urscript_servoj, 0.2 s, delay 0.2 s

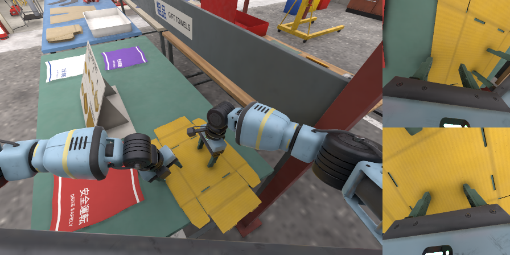R joints 84 14 -87 67 81 -73 -64, 515 -33 817, -9 18 -98, 89 45 0, 80. L joints 81 39 -93 113 -126 60 -64, 427 90 837, 22 -30 -93, 55 -75 37, 65. Torso joints 476. Base. Camera 142 4 1395, 67 3 -75, 5 -100 0
servoj([1.4641, 0.2382, -1.5253, 1.1766, 1.4153, -1.2804, -1.1165]) # right
rq_move(70) # right
servoj([1.4153, 0.6796, -1.6250, 1.9645, -2.1962, 1.0549, -1.1143]) # left
rq_move(105) # left
set_torso([0.476])
set_base([0.000, 0.000, 0.0000])

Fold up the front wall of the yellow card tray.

servoj([1.4533, 0.2377, -1.5284, 1.1722, 1.4099, -1.2648, -1.1207]) # right
servoj([1.3788, 0.7530, -1.5936, 2.0382, -2.2865, 0.9493, -1.0879]) # left
rq_move(116) # left
set_base([0.000, 0.000, 0.0001])
